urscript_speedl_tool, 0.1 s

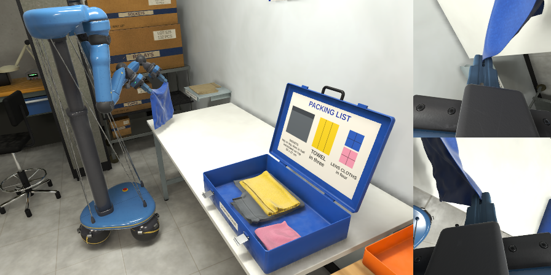R -419 517 1856, 67 74 10, 72 -61 -33, 2. L -346 516 2090, 66 74 10, -73 60 33, 2. Base. Camera 850, -3 43 90, 100 7 0

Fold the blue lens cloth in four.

speedl(in_tool([0.002, -0.002, -0.002, 0.00, 0.00, 0.00]), a=5) # right
rq_move(255) # right
speedl(in_tool([-0.002, 0.003, -0.002, 0.00, 0.00, 0.00]), a=5) # left
rq_move(246) # left
set_base([0.050, -0.111, -0.05])
